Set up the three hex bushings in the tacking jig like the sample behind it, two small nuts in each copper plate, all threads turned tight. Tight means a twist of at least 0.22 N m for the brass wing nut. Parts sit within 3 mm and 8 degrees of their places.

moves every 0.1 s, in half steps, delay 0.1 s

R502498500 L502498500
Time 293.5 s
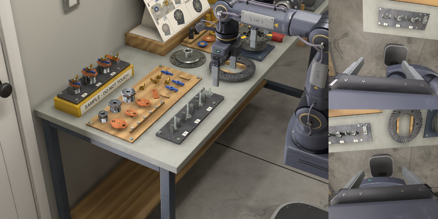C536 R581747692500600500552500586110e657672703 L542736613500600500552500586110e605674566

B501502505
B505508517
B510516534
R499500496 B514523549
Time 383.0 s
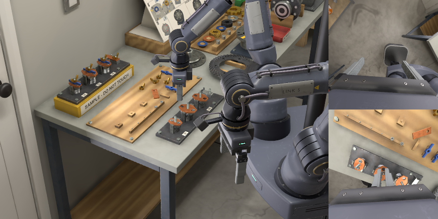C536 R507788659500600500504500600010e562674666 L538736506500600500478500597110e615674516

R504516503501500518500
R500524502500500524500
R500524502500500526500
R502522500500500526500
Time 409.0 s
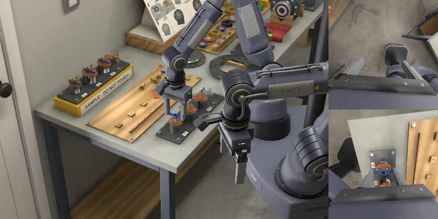C536 R503793637500600500415500553055e550676660 L538736506500600500478500597110e615674516

R502510500
R502508502
R502508502
R502508500
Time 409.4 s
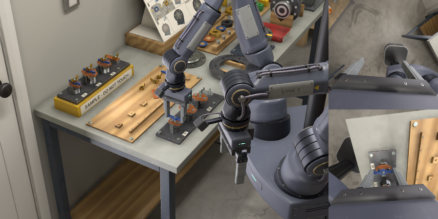C536 R503795637500600500415500553055e549677659 L538736506500600500478500597110e615674516

R502508500
R502506500
R502504500
R502502500
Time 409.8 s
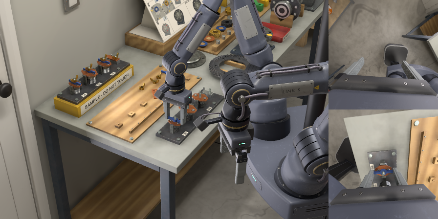C536 R503797637500600500415500553055e547677659 L538736506500600500478500597110e615674516

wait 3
R502498500500500500510
R502498500500500500509
hold
hold
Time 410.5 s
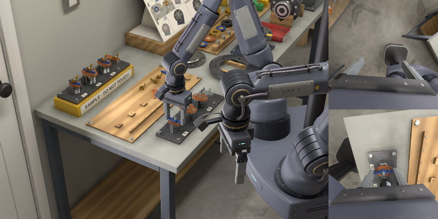C536 R503798637500600500415500553055e547677659 L538736506500600500478500597110e615674516

hold
hold
R502488500
R502466500
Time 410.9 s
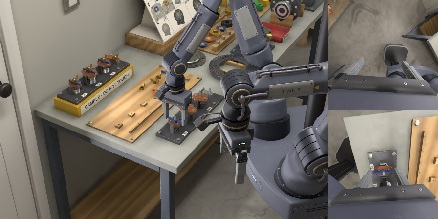C536 R503797637500600500415500553064e547677659 L538736506500600500478500597110e615674516

R501448508
R501442522
R499456550
R494482582
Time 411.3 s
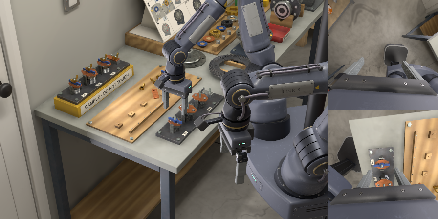C536 R503787640500600500415500553064e555675662 L538736506500600500478500597110e616674516

R493498606
R492502612
R493504618
R493504618
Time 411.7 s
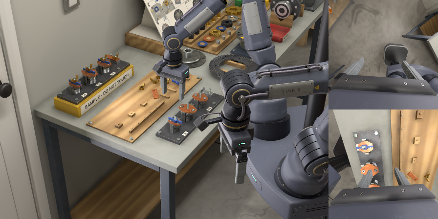C536 R501786663500600499415500553064e559675666 L538736506500600500478500597110e615674516

R493504618502498500500
R491502616
R491502616
R491504614
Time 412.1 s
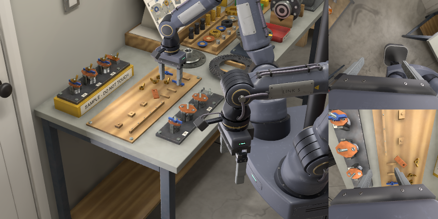C536 R499787689500600500415500553064e556677669 L538736506500600500478500597110e616674516

R493504618
R493502618
R493504616
R491510614
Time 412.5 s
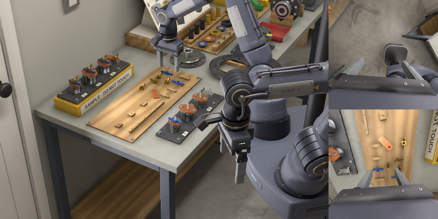C536 R497788714500600500415500553064e548682675 L538736506500600500478500597110e616674516

R491526600500498502500
R494548580
R499552548
R501542522
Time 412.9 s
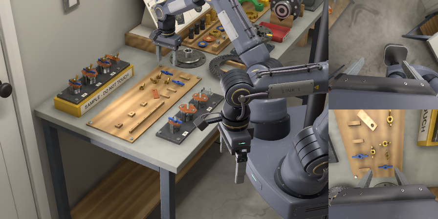C536 R495796734500600499415501552064e540693684 L538736506500600500478500597110e616674516

R501526506
R502514500
R502504498
hold
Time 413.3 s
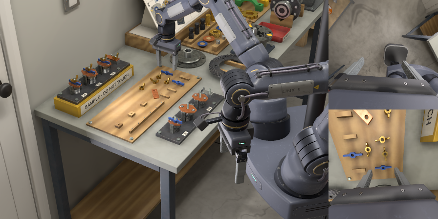C536 R495801736500600499415500552064e537697687 L538736506500600500478500597110e616674516

hold
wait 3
R502514498
R500530498
R500532498
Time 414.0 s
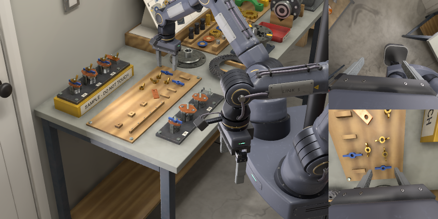C536 R495802736500600500415500552064e536698687 L538736506500600500478500597110e615674516

R502522498
R502512498
R502506498
hold
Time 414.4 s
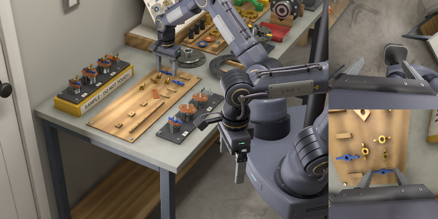C536 R495808736500600500415500552064e535700689 L538736506500600500478500597110e615674516

hold
R502498500502500500460
R502498500502500500460
R502498498500500500460
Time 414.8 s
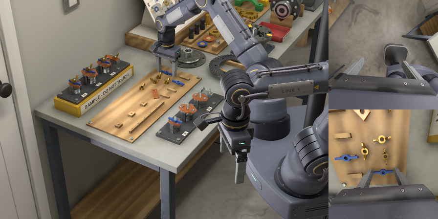C536 R495808736500600500415500552064e534700689 L538736506500600500478500597110e615674516

R502498498500500500460
R502498498500500500490
R502498498500500500490
R502498500500500500490
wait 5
R502476498
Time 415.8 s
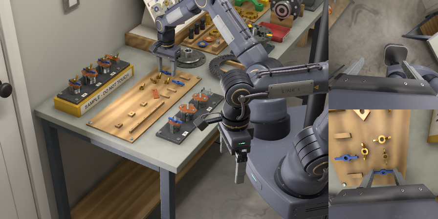C536 R495808736500600500415500552055e534700689 L538736506500600500478500597110e615674516

R503450494
R507422481
R512412461e534444459
R520426432
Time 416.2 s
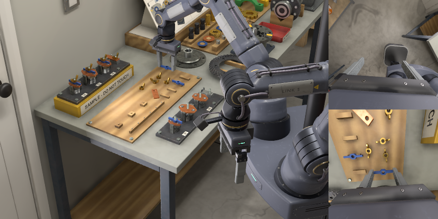C536 R495801735500600500415500552055e538695686 L538736506500600500478500597110e616674516

R526450407
R530476393
R530492389
R531500387498502500500
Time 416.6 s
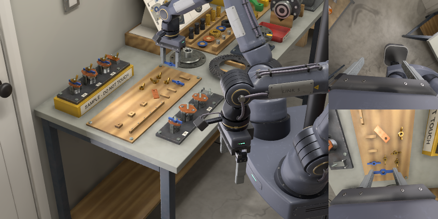C536 R500788716500600501415499552055e549682675 L538736506500600500478500597110e615674516

R529500385
R529500387
R530500389
R530500389
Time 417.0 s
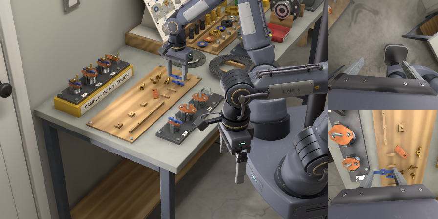C536 R506788691500600500415500553055e560676670 L538736506500600500478500597110e615674516

R528500391
R528500393
R526500403
R520500430
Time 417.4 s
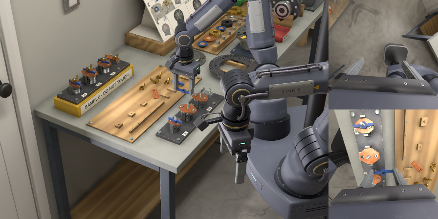C536 R512788667500600500415499553055e567674668 L538736506500600500478500597110e615674516

R513502455
R508502475
R504500488500502500500
hold
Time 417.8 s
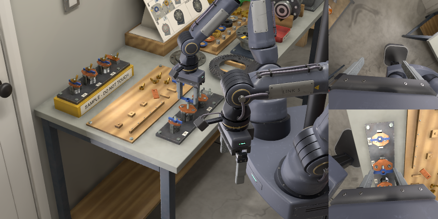C536 R515789656500600500415500553055e568674668 L538736506500600500478500597110e615674516

hold
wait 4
R502500500
R502502500
R502506500
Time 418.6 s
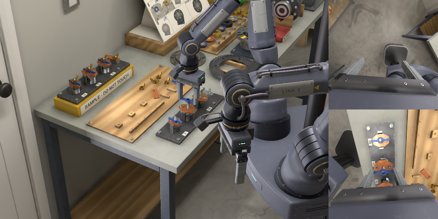C536 R515789656500600500415500553055e568674668 L538736506500600500478500597110e615674516

R502508500
R502510500
R502510500
R502510500500498500500
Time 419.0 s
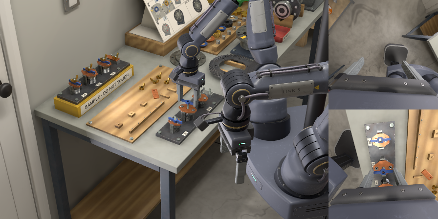C536 R515791656500600500415500553055e566674668 L538736506500600500478500597110e615674516

R502510500
R502510500
R502508500
R502508500
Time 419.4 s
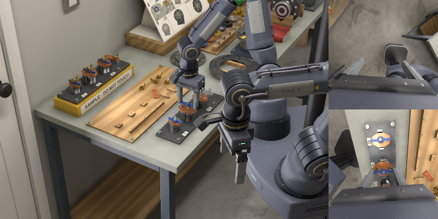C536 R515793656500600500415500553055e564674667 L538736506500600500478500597110e615674516

R502508500
R500510500
R500508500
R502506500
